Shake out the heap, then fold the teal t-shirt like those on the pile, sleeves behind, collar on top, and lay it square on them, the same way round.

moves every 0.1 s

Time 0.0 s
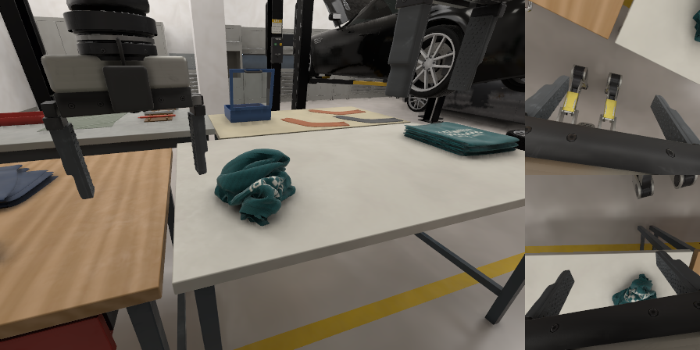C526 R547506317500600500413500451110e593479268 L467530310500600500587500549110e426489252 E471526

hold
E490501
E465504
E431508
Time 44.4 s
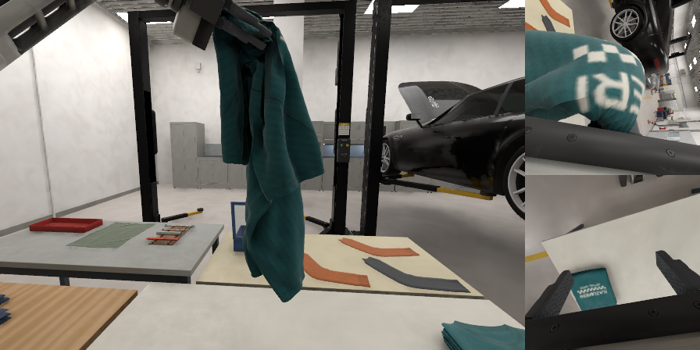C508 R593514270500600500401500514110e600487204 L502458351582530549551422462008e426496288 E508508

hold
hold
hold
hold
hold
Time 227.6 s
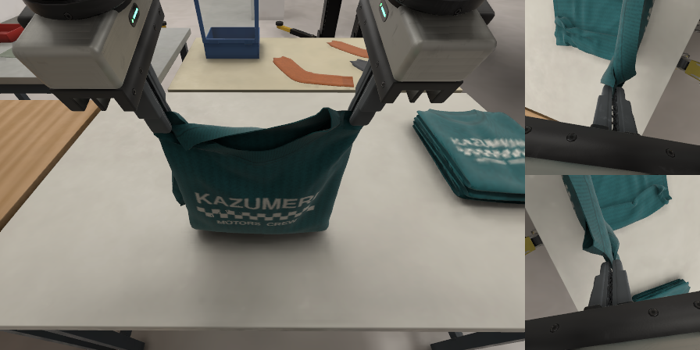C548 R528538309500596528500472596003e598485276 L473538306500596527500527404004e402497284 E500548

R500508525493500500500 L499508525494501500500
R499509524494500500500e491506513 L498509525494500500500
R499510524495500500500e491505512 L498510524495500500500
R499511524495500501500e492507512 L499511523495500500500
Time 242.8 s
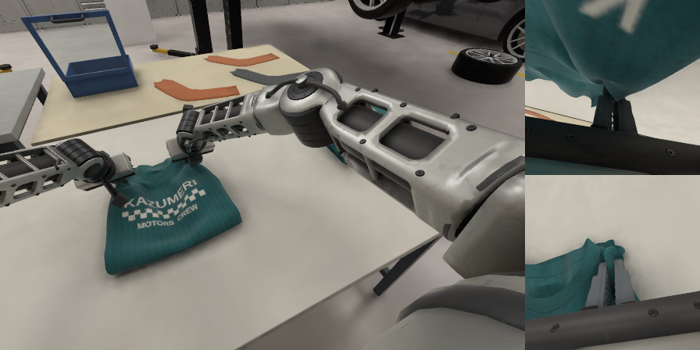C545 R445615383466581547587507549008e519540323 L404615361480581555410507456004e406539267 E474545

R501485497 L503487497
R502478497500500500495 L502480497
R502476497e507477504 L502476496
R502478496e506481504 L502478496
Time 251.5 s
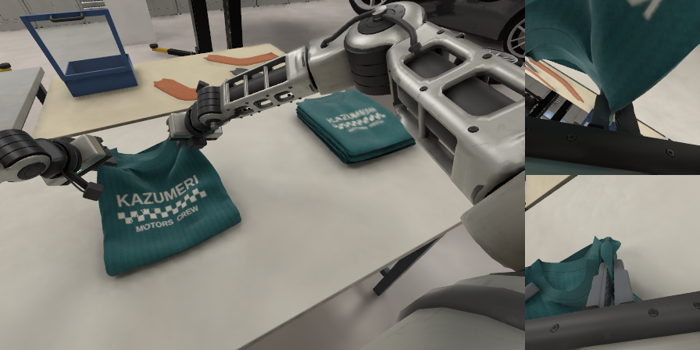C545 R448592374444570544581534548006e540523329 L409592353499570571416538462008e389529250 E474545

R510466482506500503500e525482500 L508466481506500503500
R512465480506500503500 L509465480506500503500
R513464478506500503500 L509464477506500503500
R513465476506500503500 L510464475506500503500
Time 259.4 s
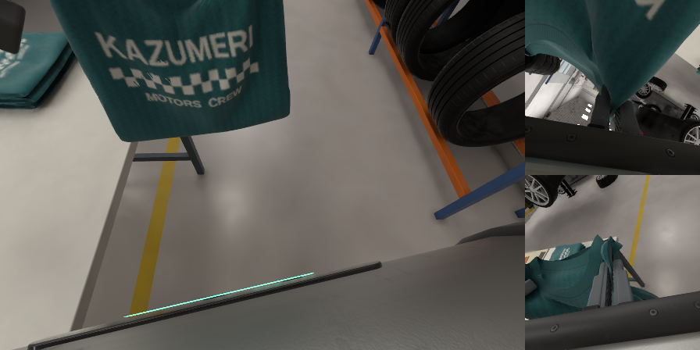C560 R496518339453542577588529538005e592488301 L451518330512542590406534496008e379501248 E488560

B489500451
L499499499 B490501456
R499500500 B492501462
B493500468
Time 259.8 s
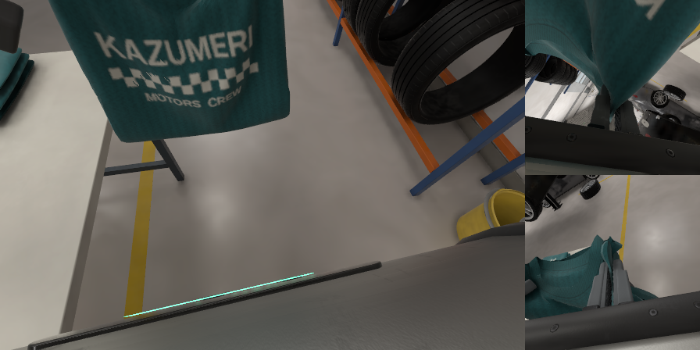C560 R496518339453542578588529538005e592488300 L451518330512542590406534496008e379501249 E488560

R499500501 L499500500 B495500475
R500500501500500500500 B496500482
R499500500 B497500489
B499500495
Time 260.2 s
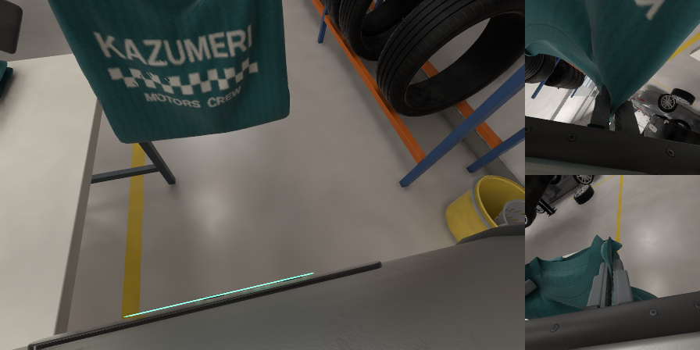C560 R495518339453542577588529538005e593488299 L451518330512542590406534496008e379501250 E488560

hold
L499500500
hold
hold
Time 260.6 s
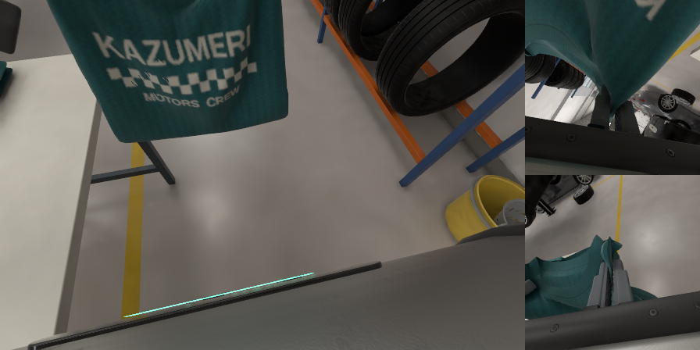C560 R495518339453542577588529538005e593488299 L451518330512542590406534496008e379502250 E488560

hold
L500500500
hold
hold
hold
R500500500
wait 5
R498500499 L502500500
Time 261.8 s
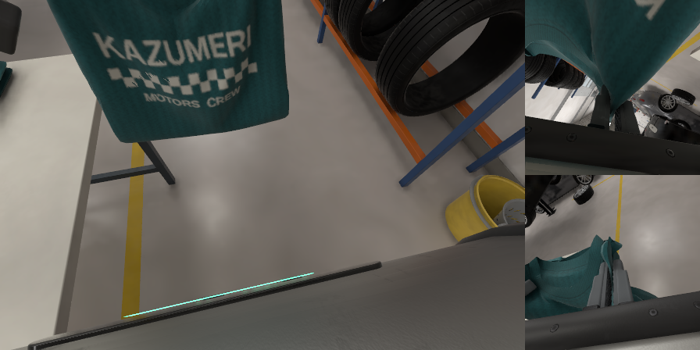C560 R495518339453542577588529538005e593488299 L451518330512542590406534496008e379502250 E488560

R497500499 L503500501
hold
L501500500
hold
hold
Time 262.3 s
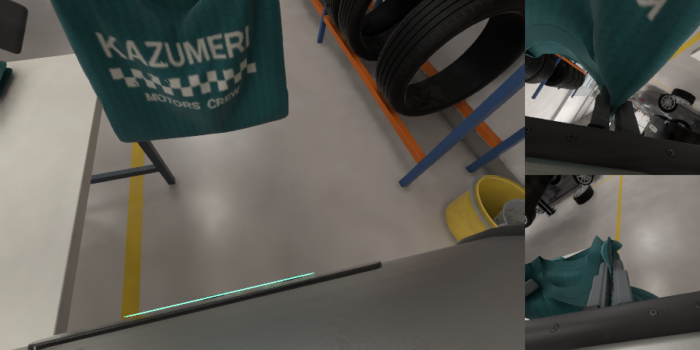C560 R494518339453542577588529538005e592487299 L452518330512542590406534496008e380501251 E488560

hold
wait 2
B504500500
B511500500
B519500500
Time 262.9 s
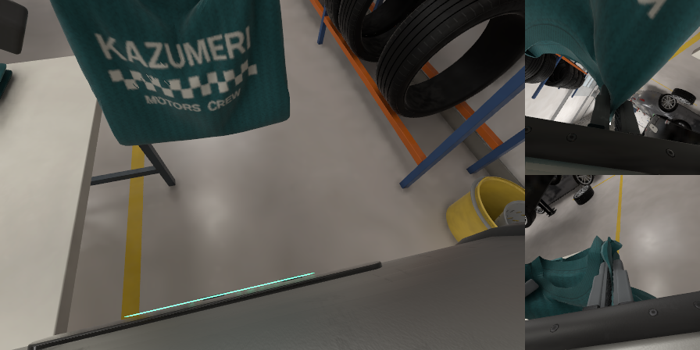C560 R494518339453542578588529538005e592487299 L452518330512542590406534496008e380501250 E488560

R499501502 B525500500
L500500501 B532500499
B538500499
R500500501 B545500499
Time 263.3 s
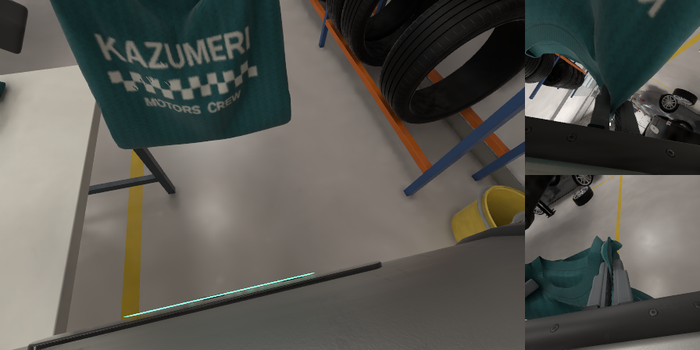C560 R494518339453542577588529538005e592487297 L452518330512542590406534496008e380501249 E488560

B550500500
B555500500
B559500499
B563500499
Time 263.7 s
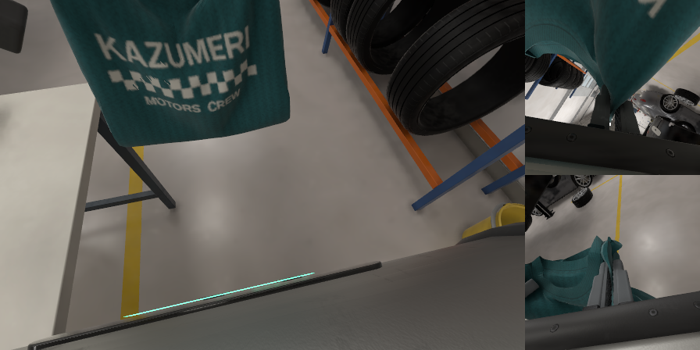C560 R494518339453542577588529538005e593487296 L452518330512542590406534496008e380501248 E488560

B566500499
B569500499
B571500499
B572500499
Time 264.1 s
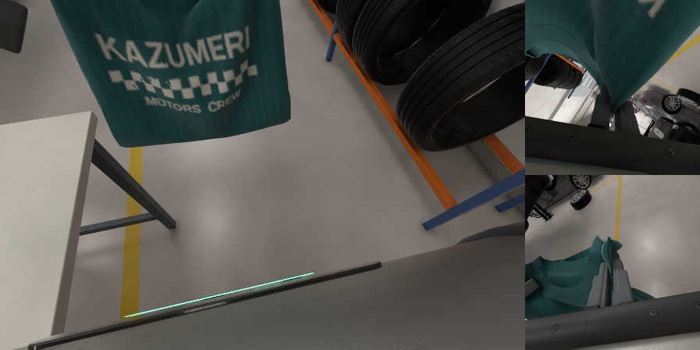C560 R494518339453542577588529538005e593487296 L452518330512542590406534496008e381501247 E488560

B572500499
B571500499
B570500499
B569500499
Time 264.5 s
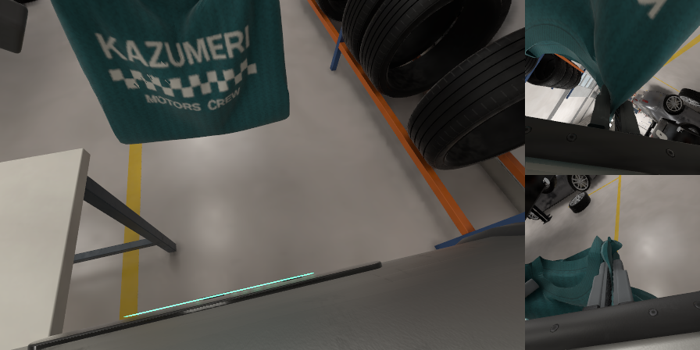C560 R494518339453542577588529538005e593487296 L452518330512542590406534496008e381501247 E488560

B566500499
B563499499
B559499499
B555500499
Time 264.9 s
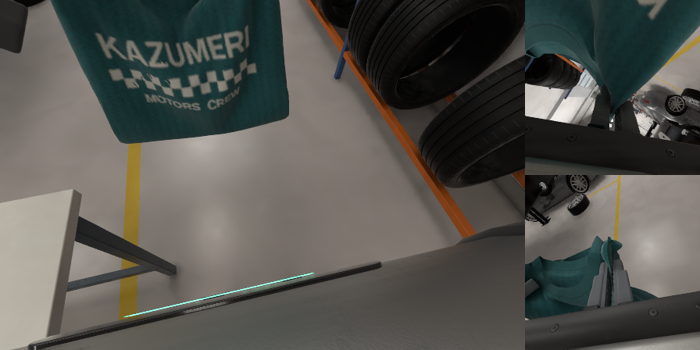C560 R494518339453542577588529538005e593487296 L452518330512542590406534496008e380501248 E488560

B549501499
B544500500
B538500500
B532500499
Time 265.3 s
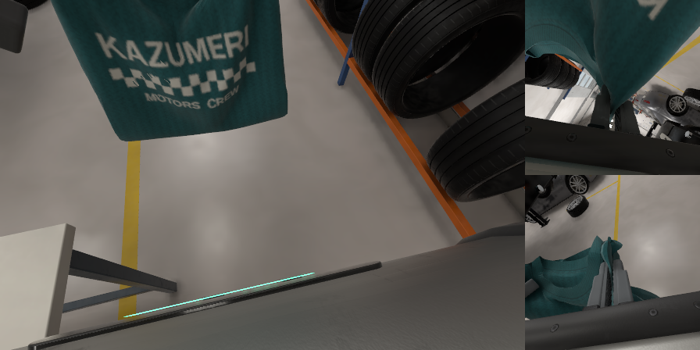C560 R494518339453542577588529538005e592487297 L452518330512542590406534496008e380501249 E488560

B525500499
B518500500
B511500500
B504500501
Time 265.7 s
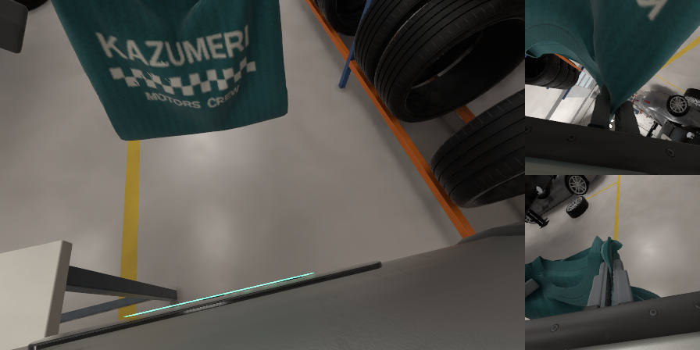C560 R494518339453542577588529538005e592487299 L452518330512542590406534496008e380501251 E488560

B501500504
B501500510
B502500517
B504500524
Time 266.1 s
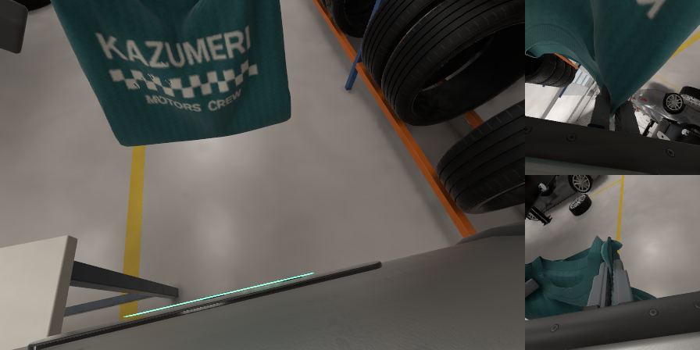C560 R494518339453542577588529538005e593487298 L452518330512542590406534496008e380501252 E488560

B505500531
R499500500 L499500500 B506500538
B506500544
B507500550
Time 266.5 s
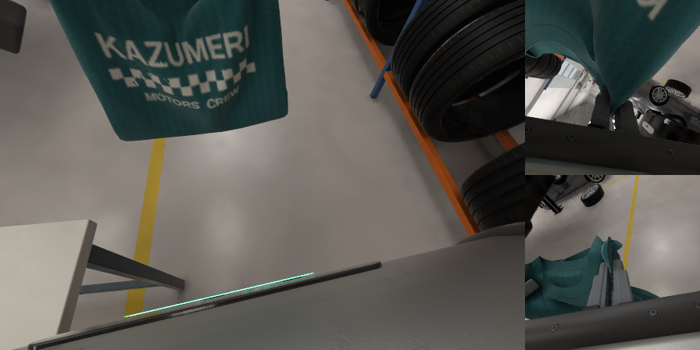C560 R494518339453542577588529538005e593487297 L452518330512542590406534496008e380501253 E488560

B508501555
B508501560
R499500500 L499500499 B509501565
R499500499500499500500 B510500569
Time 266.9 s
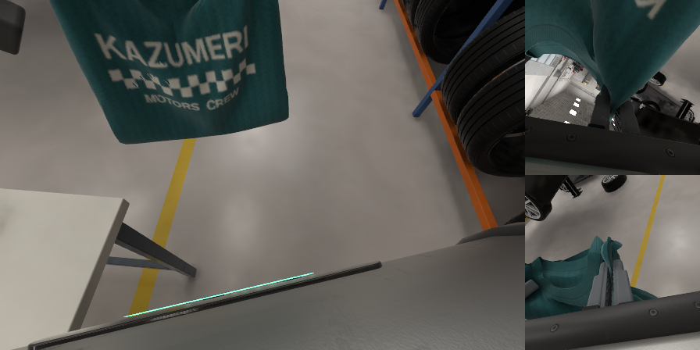C560 R494518339453542578588529538005e594487297 L451518330512542590406534497008e380501253 E488560

B510500573
B510501576
L499500500500499500500 B511501579
L499500500 B511501582
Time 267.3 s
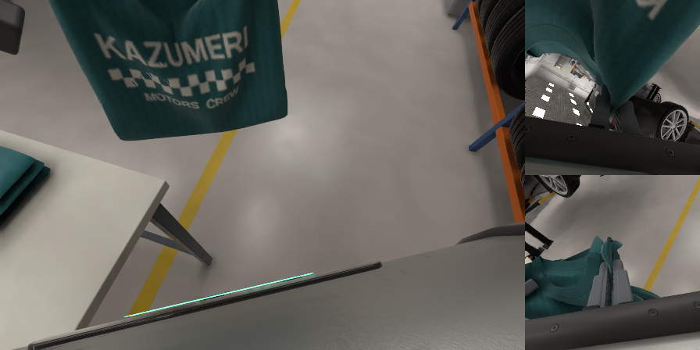C560 R494518339453542577588529538005e594487296 L451518330511541590406534496008e381501254 E488560

B512501583
B512501584
B512501584
B511501584
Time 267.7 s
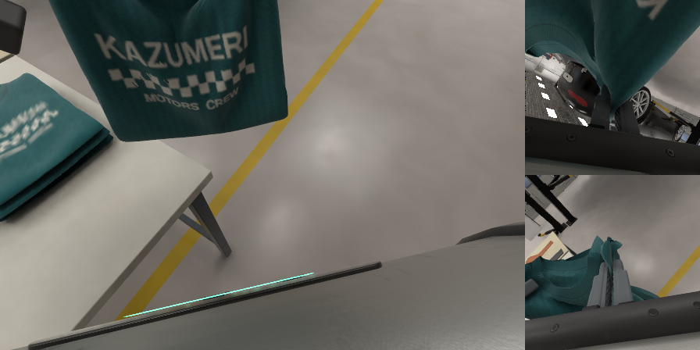C560 R494518339453542577588529538005e594487296 L451518330511541590406534496008e381501254 E488560

B511501584
B511501583
B511501581
B511500578
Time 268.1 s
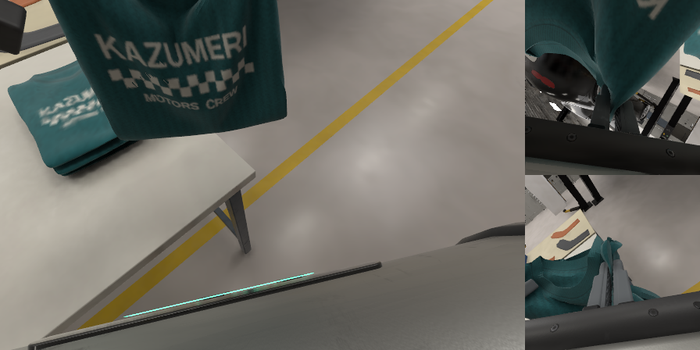C560 R494518339453542577588529538005e594487296 L451518330511541590406534496008e381501254 E488560

B511500575
B510501571
B509501567
B509500563
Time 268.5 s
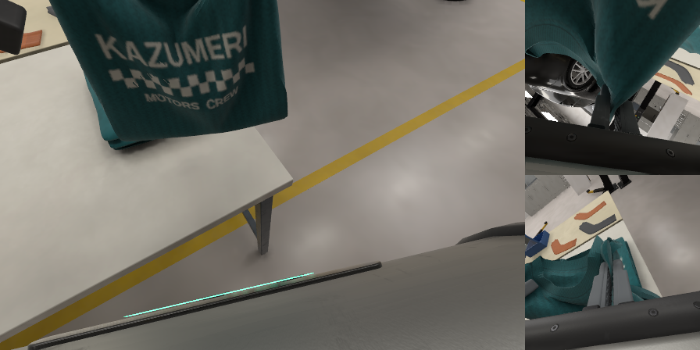C560 R494518339453542577588529538005e594487297 L451518330512541590406535496008e381501253 E488560

B508500559
B507501553
R500499500 B507501547
B506500541
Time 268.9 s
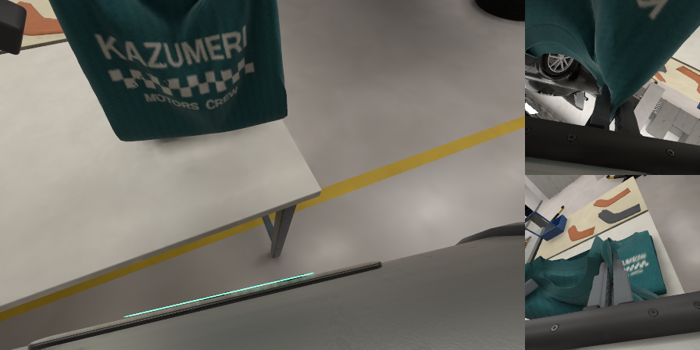C560 R494518339453542577588529538005e593487298 L451518330512541590406535496008e380501252 E488560

L501500501 B505500535
R502500500 B504500528
B503500522
B502500515
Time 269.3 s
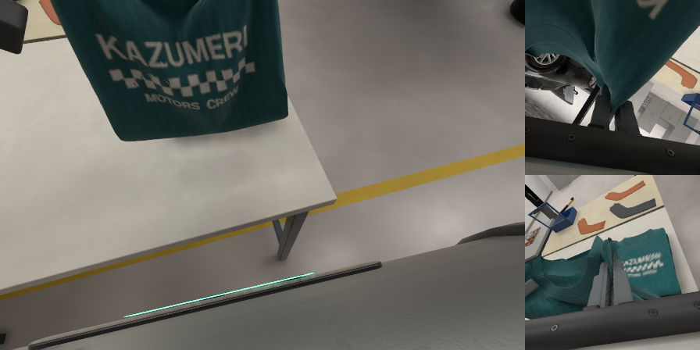C560 R494518339453542577588529538005e593487299 L452518330511541590406534496008e380501251 E488560

R501500499 L501500500 B501500508
B504500502
B514500499
L500500501 B525500499
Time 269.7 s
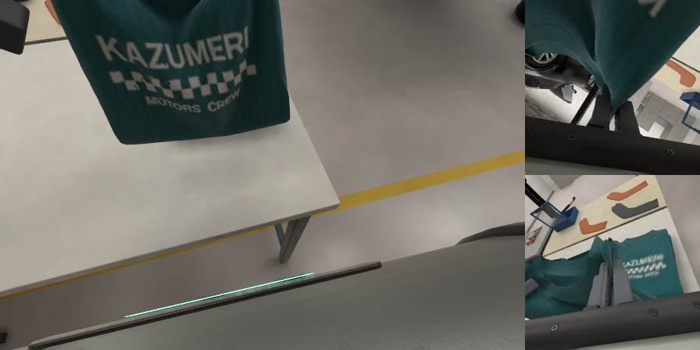C560 R494518339453542577588529538005e592487299 L452517330511541590406534496008e380501250 E488560

R499501503500500500500 B526500500
B516500500
hold
hold
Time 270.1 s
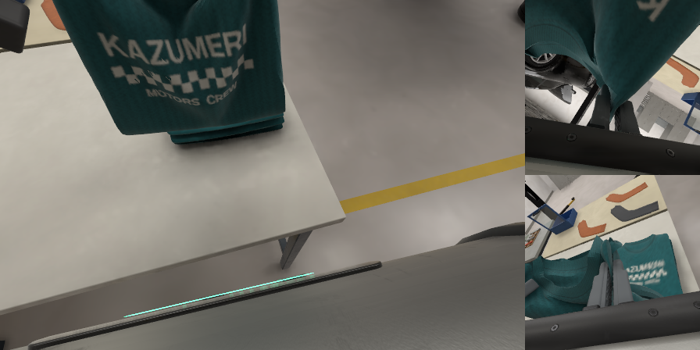C560 R494518339453542577588529538005e592487300 L452518330511541590406534496008e380501251 E488560

L500499499500500500500
hold
hold
hold
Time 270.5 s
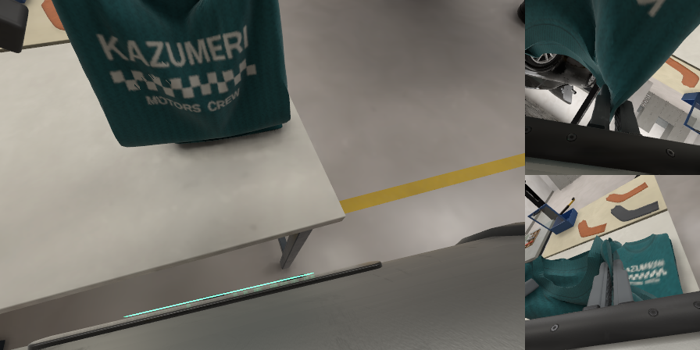C560 R494518339453542577588529538005e592487300 L452518330512542590406534496008e380501251 E488560

hold
hold
hold
hold
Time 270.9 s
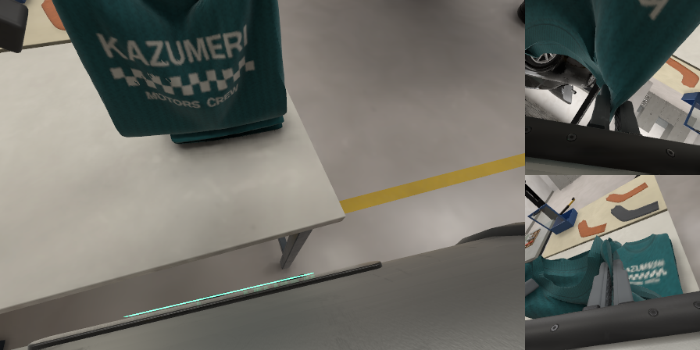C560 R494518339453542577588529538005e592487299 L452518330512542590406534496008e380501251 E488560

hold
hold
hold
hold
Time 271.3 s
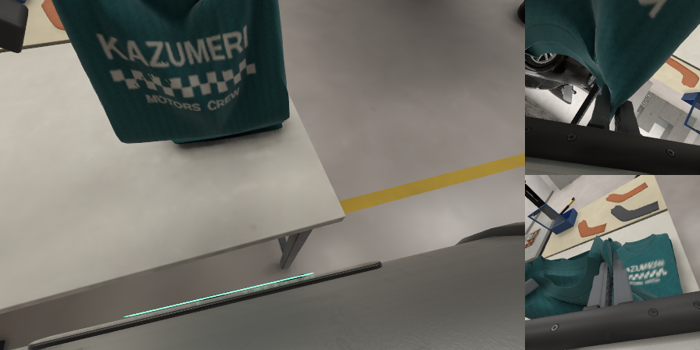C560 R494518339453542577588529538005e592487299 L452518330512542590406534496008e380501251 E488560

hold
hold
hold
hold
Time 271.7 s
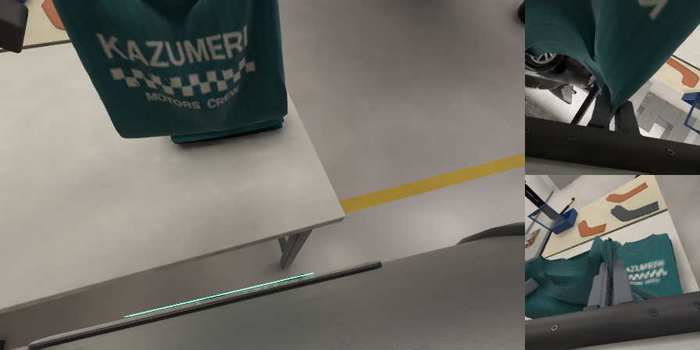C560 R494518339453542577588529538005e592487299 L452518330512542590406534496008e380501251 E488560

hold
hold
hold
hold
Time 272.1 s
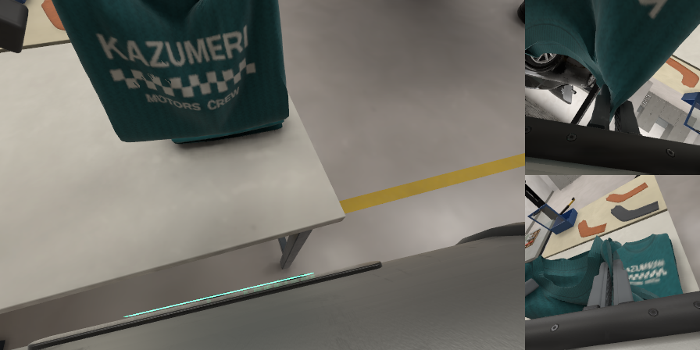C560 R494518339453542577588529538005e592487299 L452518330512542590406534496008e380501251 E488560

hold
hold
hold
hold
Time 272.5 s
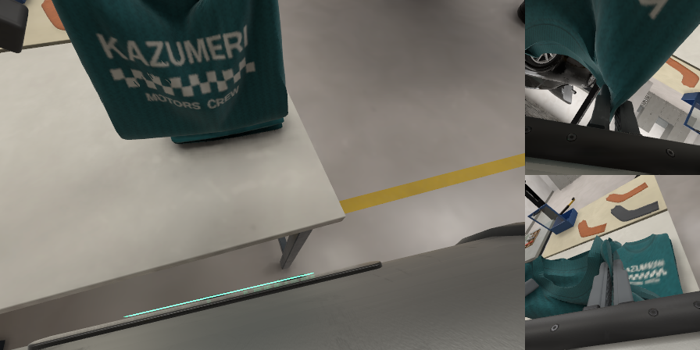C560 R494518339453542577588529538005e592487299 L452518330512542590406534496008e380501251 E488560

hold
hold
hold
hold
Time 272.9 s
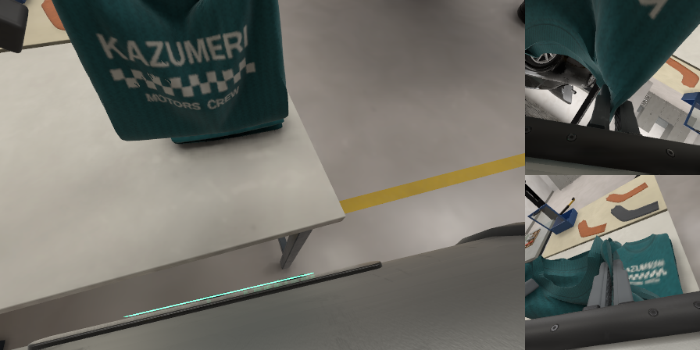C560 R494518339453542577588529538005e592487299 L452518330512542590406534496008e380501251 E488560

hold
hold
hold
hold
hold
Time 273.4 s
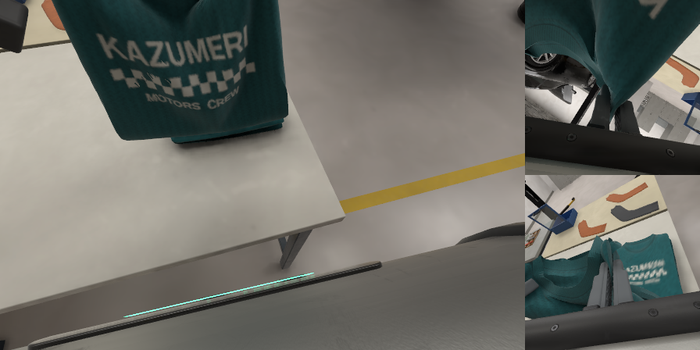C560 R494518339453542577588529538005e592487299 L452518330512542590406534496008e380501251 E488560

hold
hold
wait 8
R501500501 L501500501
R502501503 L502501503
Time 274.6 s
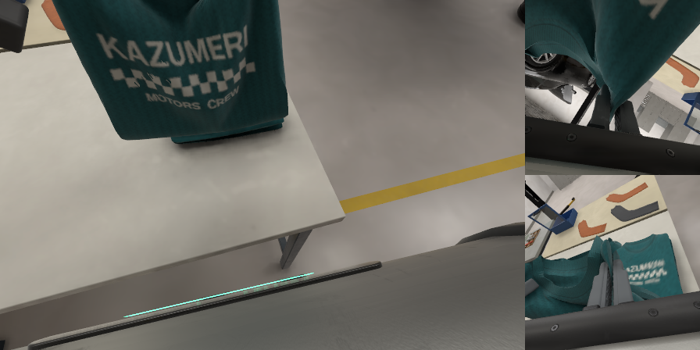C560 R494518339453542577588529538005e592487299 L452518330512542590406534496008e380501251 E488560

R504503505500499500500 L504503505
R505505508 L505505507
R507507510501499500500 L507507508500499500500
R507510511 L508510509
